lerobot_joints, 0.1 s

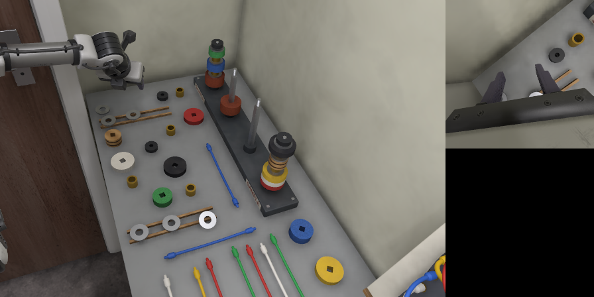R joints -77 95 101 99 -63 -61 116, 797 315 868, 45 29 -84, 55 -84 0, 58. Torso joints 625. Base. Camera 250 -369 1555, 57 36 -74, 61 -79 8
{"j1.pos": -77.1, "j2.pos": 94.5, "j3.pos": 101.1, "j4.pos": 98.6, "j5.pos": -63.4, "j6.pos": -61.2, "j7.pos": 115.7, "grip.pos": 53, "t1.pos": 624.8, "forward.pos": 0.0, "left.pos": 0.0, "turn_left.pos": 0.0}

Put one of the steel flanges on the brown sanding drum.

{"j1.pos": -76.2, "j2.pos": 94.7, "j3.pos": 101.0, "j4.pos": 99.4, "j5.pos": -61.1, "j6.pos": -66.7, "j7.pos": 105.1, "grip.pos": 53, "t1.pos": 624.8, "forward.pos": -0.3, "left.pos": 0.1, "turn_left.pos": 0.0}
